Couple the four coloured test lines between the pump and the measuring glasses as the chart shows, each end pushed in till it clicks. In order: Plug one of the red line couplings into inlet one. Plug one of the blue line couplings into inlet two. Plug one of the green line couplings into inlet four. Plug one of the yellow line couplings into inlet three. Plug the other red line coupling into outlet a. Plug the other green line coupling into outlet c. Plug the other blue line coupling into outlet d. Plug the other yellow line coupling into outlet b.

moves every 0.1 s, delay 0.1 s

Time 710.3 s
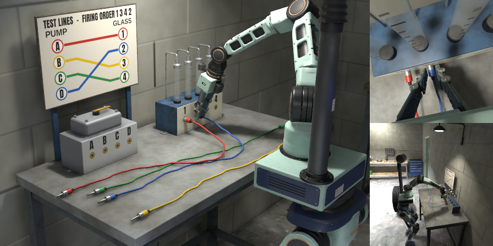C521 R515676737473593523565500576027e597568677

R503495498501500500507
R510486494
R519479492500505500500
R526478492499511500500e513478478
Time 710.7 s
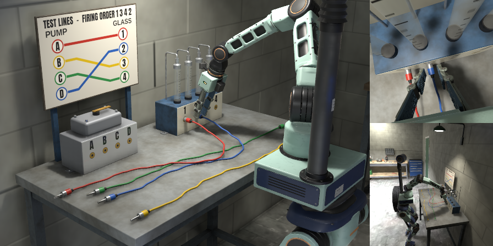C521 R517673736473593524565499576034e599565674

R530482495499516500500e509477476
R530489498500518500500e502480478
R529495501500519500500
R529499502499519500500
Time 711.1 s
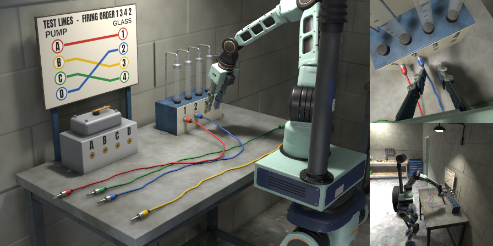C521 R529665734478593529580500560034e602555664

R530500504499519499500
R529501504500519499500
R528501504500519500500
R528500504500518500500
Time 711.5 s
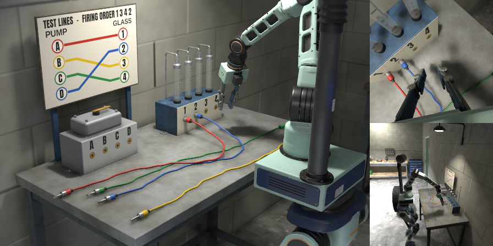C521 R540665735486593533592500538034e600550658

R530500504499519499500
R529501504499519499500e498496496
R528501504500518500500e499497497
R530501504500519500500e498497496
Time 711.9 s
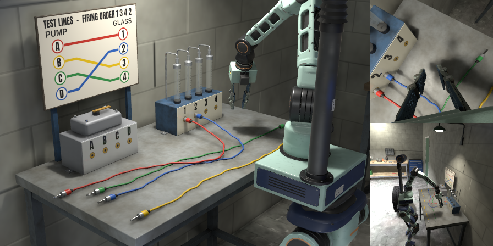C521 R554665737497593536600500507034e598547655

R529501504500519499500e497498497
R528501504500518499500
R529501504500519500500
R529500503500519500500
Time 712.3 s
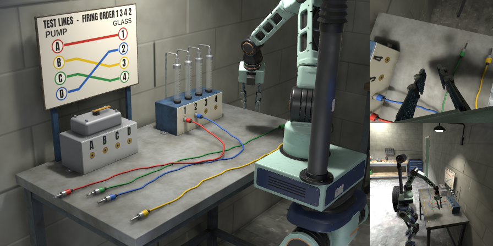C521 R567665739508593535598500479034e598547654

R530501503500519500500
R529502504500518499500
R529504504500519499500
R528506503500519500500
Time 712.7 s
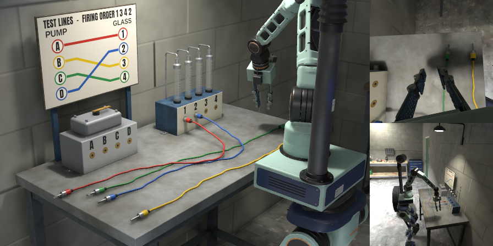C521 R580666740517593532588500452034e597547655

R528509503500518500500
R529513503500518500500
R525516502500514500500e505510513
R519516501500507500500
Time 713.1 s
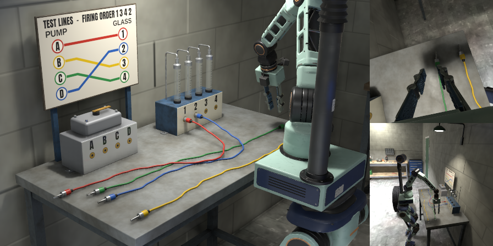C521 R593670742525593525571500430034e597550658

R513511501500503499500
R505505500
hold
hold
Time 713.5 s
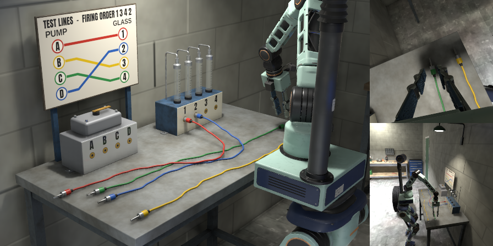C521 R598675742527593523566499425034e599552662

hold
R500508500
R501517500
R501525500
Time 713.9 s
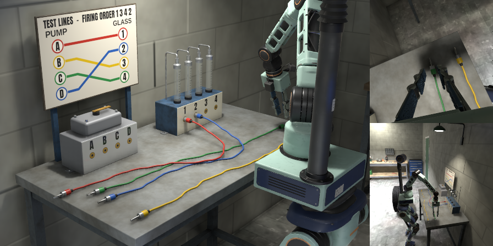C521 R598675742527593524566500425034e599553662

R502527500
R500522500
R501515500
R500507499
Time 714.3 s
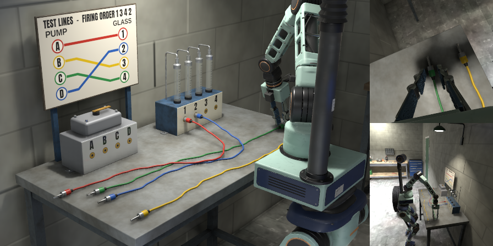C521 R599686742527593523566499425034e597557667

hold
R500502500500499500490
R500502500500499500490
R500502500500500501490
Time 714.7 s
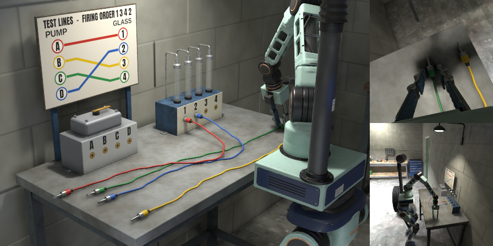C521 R599688742528593524566499425032e597558668

R500502500500500501490
R500501500500500500490
R499501501500500500482
hold
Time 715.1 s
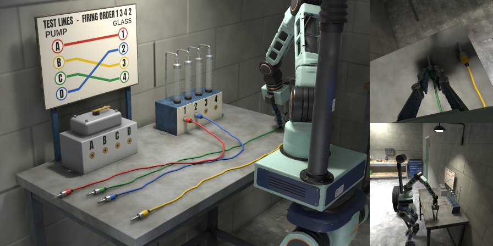C521 R599688742527593524567499425017e597558668

R499501501
hold
hold
hold
R499489501500498500500e506495494
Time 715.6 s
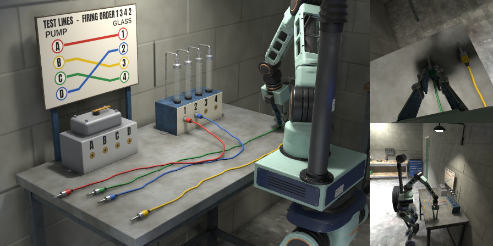C521 R599688742528593524566499425017e597558668

R498478502500496500500
R498473503501490500500
R496477504500485500500
R493480506500482500500
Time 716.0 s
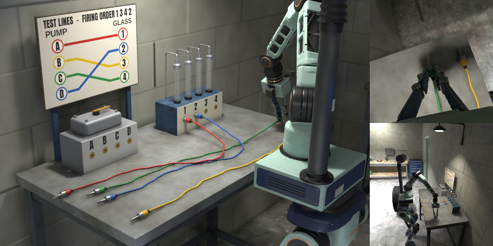C521 R598679743525593527574500433017e599554664

R491482508500482500500
R490484509500482500500
R489485510500482500500
R488487510500482500500
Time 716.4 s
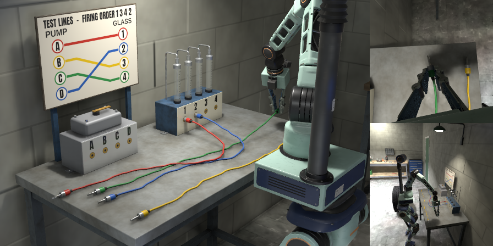C521 R594672746518593532588499453017e603551659

R486488509500482500500e515501497
R484490508500482501500
R482492506500482501500
R479494503501481500500
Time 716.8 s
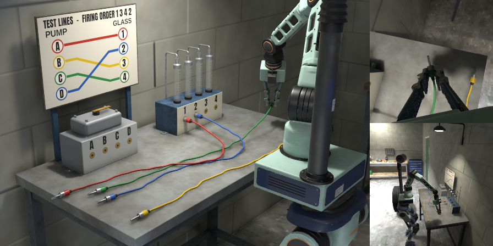C521 R587667750507593535598500481017e609551658

R477495501501481500500
R477498499500482500500
R477499497500482500500
R477500496500482501500
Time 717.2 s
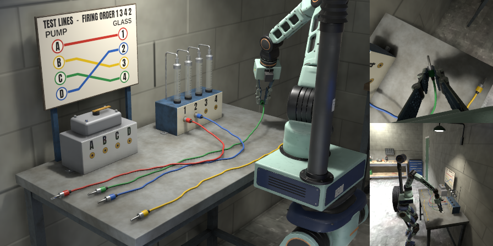C521 R579665750498593537600499506017e612552658

R477500495500482501500
R479500494500481500500
R479501494500481500500e514510505
R478501495500482500500e514513508
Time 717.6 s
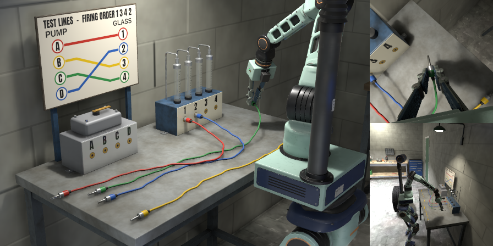C521 R568665748487593534593499537017e616554659

R475503498500482500500e510515512
R473506501500482501500e507517516
R473510504500482501500e505521520
R473514509500482500500e502527524
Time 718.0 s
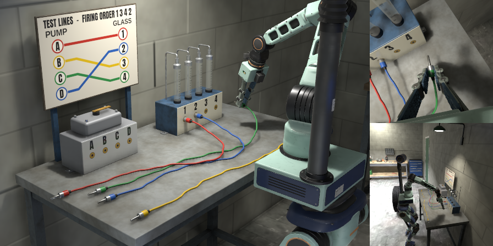C521 R558667747479593530582500558017e620561664

R472516512500483500500
R476516513500490500500
R482514513501496501500
R490508508
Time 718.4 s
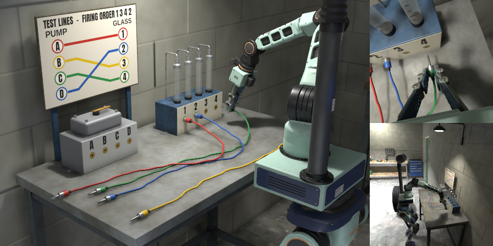C521 R547673752473593524566500575017e619572674

hold
hold
hold
R499500505499499499500
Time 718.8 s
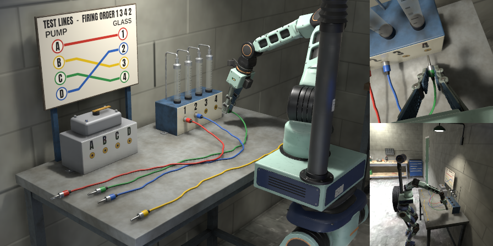C521 R544675754472593524566500575017e617574676

R498500509498499498500
R496500508
R494500507
R492500507
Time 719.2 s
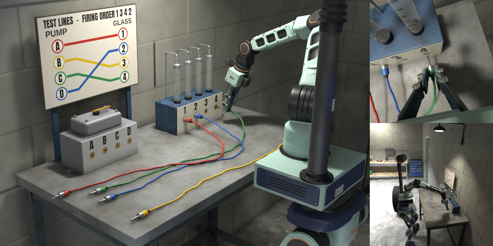C521 R543675757474594522565500576017e615576679

R490500509
R488498511
R489497512
R488497513
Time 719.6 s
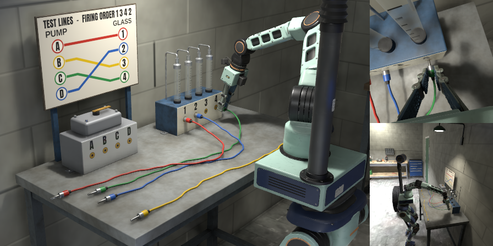C521 R540675759474594521565500576017e611579681

R488497512
R487497513
R489497512
R497498504
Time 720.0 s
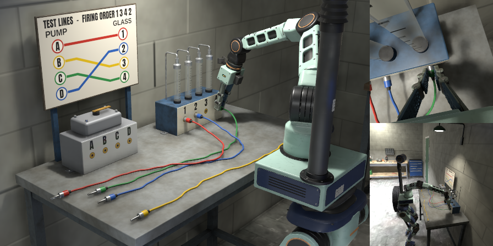C521 R536676762475595520565501576017e607581684

R501500500e509499497
R502500499
hold
hold
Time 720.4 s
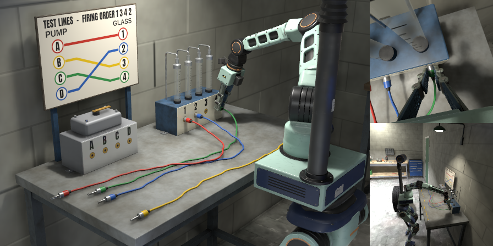C521 R536676762474594523565500576017e609581683

R502499500500500500510
hold
hold
hold
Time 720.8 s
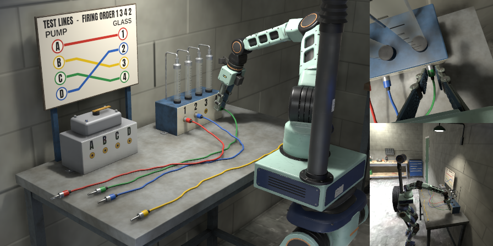C521 R537676762474594523565500576024e609581683

R500499499500500500507
R506490495
R514481490500501500500
R523478485500508500500
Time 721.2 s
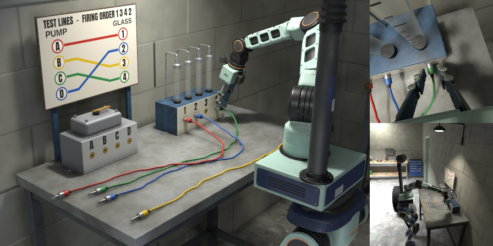C521 R538674761474594523565500576034e610579682

R529480483499515500500
R531486484499518500500
R530492486499518500500
R530498487499519499500e502478479
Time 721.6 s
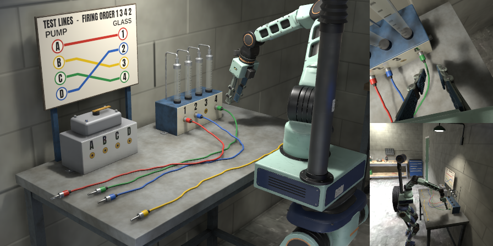C521 R551665754479594528580500559034e615566671

R530500487499519499500e500480481
R531501487500519499500e497480481
R530500488500519500500
R531501488499519500500
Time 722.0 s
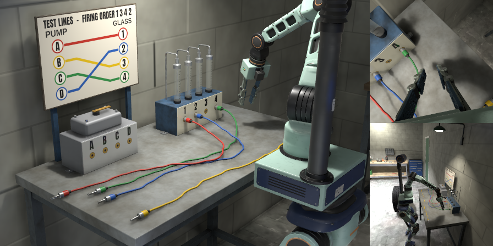C521 R565665748489594533594500534034e615557662

R531501488499519500500
R531501487499519499500
R531501487500520499500
R530501487500520500500
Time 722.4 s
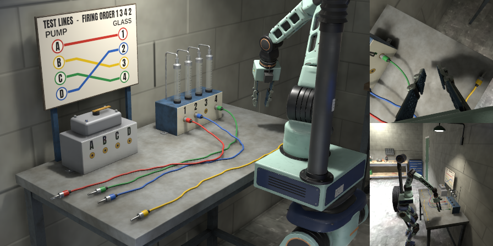C521 R578665743498594534600500505034e612550655

R531501487500519500500
R531501487499519499500e497493490
R531501487499519499500
R531501488499519500500
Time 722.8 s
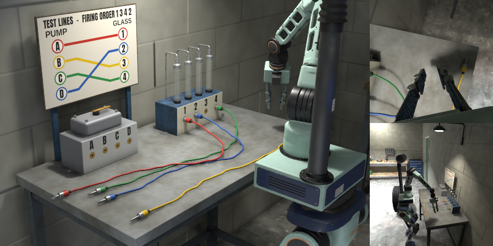C521 R592665737508594533597500476034e609545649

R531502487500519500500
R531504487500519499500
R530507487499520499500
R530512488499519500500
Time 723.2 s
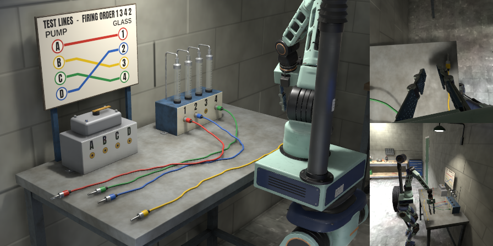C521 R605667732518594530586500449034e607543646

R529516488500517500500
R524516490500511499500
R515514492500505499500e505504505
R508509496e505503503
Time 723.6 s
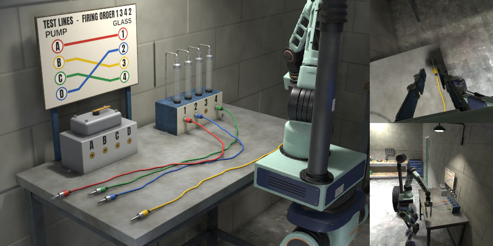C521 R616673727524594525574499432034e607544648

hold
hold
hold
hold
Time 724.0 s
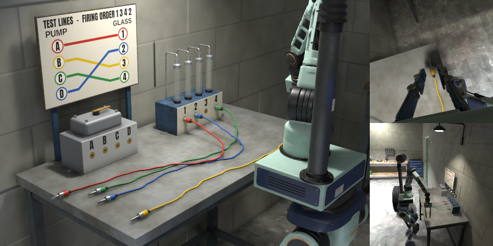C521 R618675726524594525573499432034e608545649

hold
R500508500
R500517500
R499525500
R499527499
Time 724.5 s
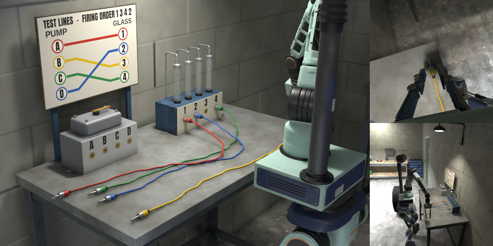C521 R618679727524594525573499432034e608546651

R499522500501500500500
R500515500
R500507499
hold
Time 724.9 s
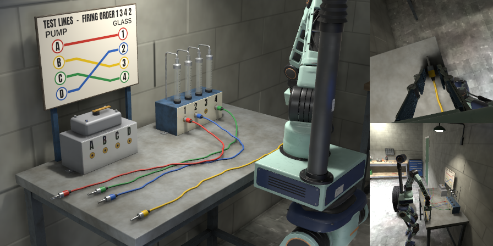C521 R618688726524594525573499432034e606550658

R500502500500500500466
hold
hold
hold
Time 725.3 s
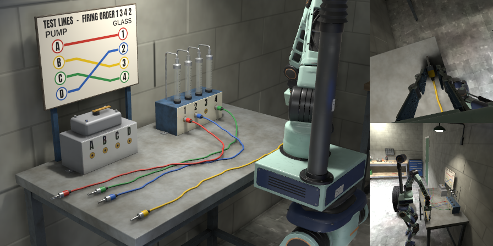C521 R618688726525593526573499432029e606550658

hold
hold
hold
hold
R499489501500498500500
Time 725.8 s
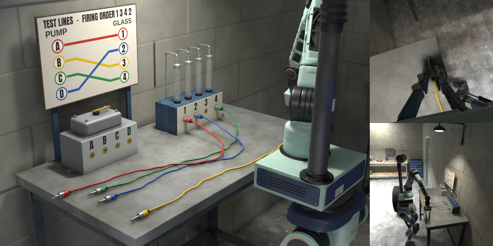C521 R618688726524594526573499432017e606550658

R497477502500495500500
R494472505500490500500
R490475510500485500500e513493484
R486479514500482500500e514496488
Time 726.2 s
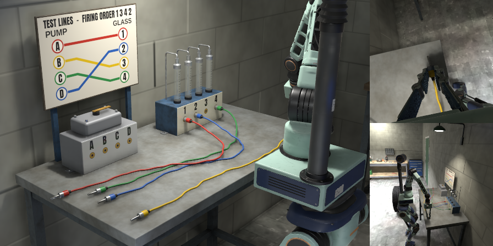C521 R616679728522593528580499441017e607547652

R482481516500481500500
R478483518500481500500
R476485521500481500500
R473487520500481501500
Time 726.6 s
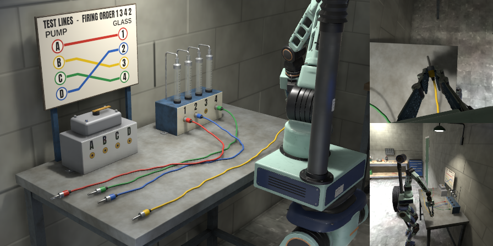C521 R607671735513594533594499465017e612546648

R469488518500481501500
R465491513500481500500
R461493510500481500500e504506507
R457495505501481500500e503506507
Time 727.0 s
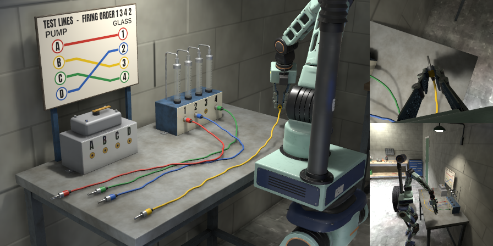C521 R593666742503594534600499493017e615548651

R456497501500481500500
R454499497500481501500
R456500495500482501500
R459500493500481501500
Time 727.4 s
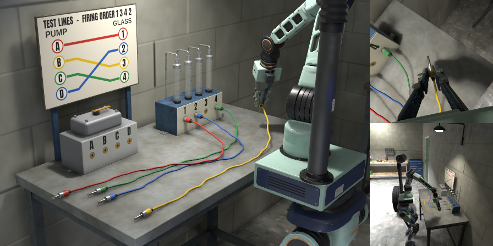C521 R574665742493594534598499522017e615550654

R462500491500481500500
R463501490500482500500
R462502490500482500500e503510511
R462505493500481501500e504514516
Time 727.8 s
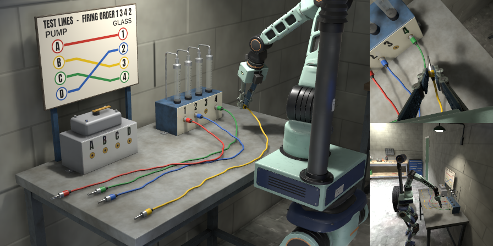C521 R557665738484594531588499548017e614552657

R464509496500481501500e502517520
R465514502500482501500
R466517507500483500500
R472517511500489500500
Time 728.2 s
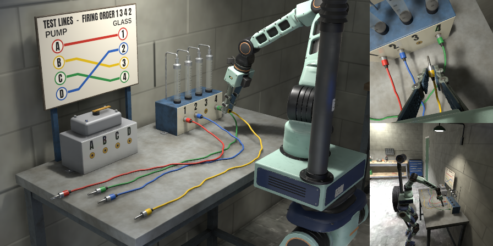C521 R541670738476594525571500570017e614560666

R480514512501495500500
R490508508
hold
hold
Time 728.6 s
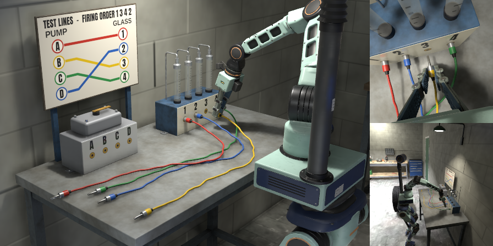C521 R534675742474594523565499576017e610568674

R500499500
hold
R498500504499500500500
R497500507
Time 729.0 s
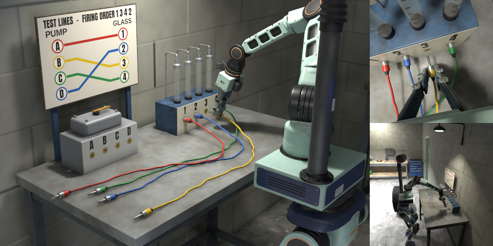C521 R534675742474594524566499575017e610567674

R495500508
R493500507
R492500507
R490499509
